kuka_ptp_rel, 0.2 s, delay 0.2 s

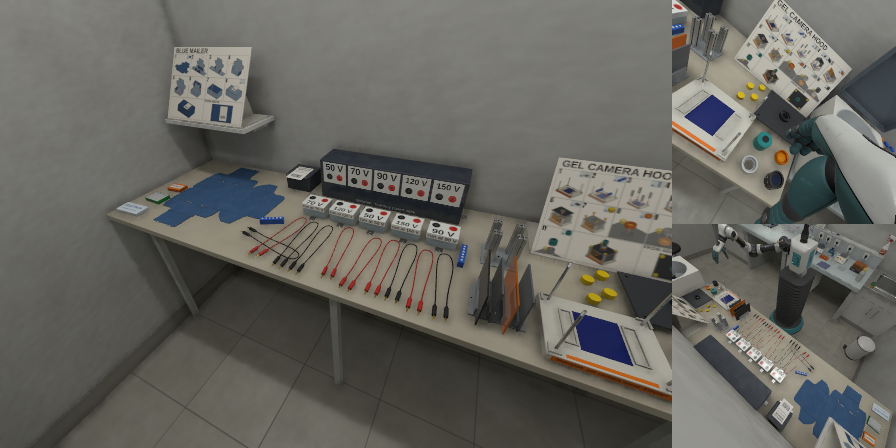R joints 45 57 96 57 -97 5, 508 -508 281, 0 0 -100, 100 0 0, 93, tips 15 -12 123, 19 106 124, 4 87 124, -13 94 123, -28 99 105. Torso joints 304. Base. Head 23 33. Camera 107 29 619, 74 33 -59, 39 -92 -3

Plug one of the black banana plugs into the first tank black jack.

GRIP(71.5)
SET_middle({middle_x 0.2, middle_y -1.7, middle_z -1.0})
SET_ring({ring_x 1.4, ring_y -0.5, ring_z -5.7})
SET_little({little_x -1.0, little_y 1.8, little_z -15.4})
